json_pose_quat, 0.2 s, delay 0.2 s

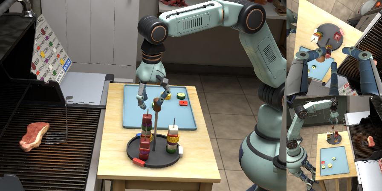R 378 372 1178, -1 -4 -100, 96 29 -2, 48, tips 0 -32 147, 28 16 146, -28 16 146. Base. Camera 18 1499 1832, 28 -83 -47, -94 -35 6
{"arm": {"position": [0.378, 0.372, 1.178], "rotation": [0.007, 0.594, 0.804, -0.017], "gripper": 0.048, "thumb": [0.000, -0.032, 0.147], "index": [0.028, 0.016, 0.146], "middle": [-0.028, 0.016, 0.146]}, "base": [0.000, 0.000, 0.000]}

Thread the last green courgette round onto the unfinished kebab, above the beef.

{"arm": {"position": [0.389, 0.299, 1.198], "rotation": [0.007, 0.600, 0.800, -0.015], "thumb": [0.000, -0.031, 0.147], "index": [0.027, 0.016, 0.146], "middle": [-0.028, 0.017, 0.146]}}
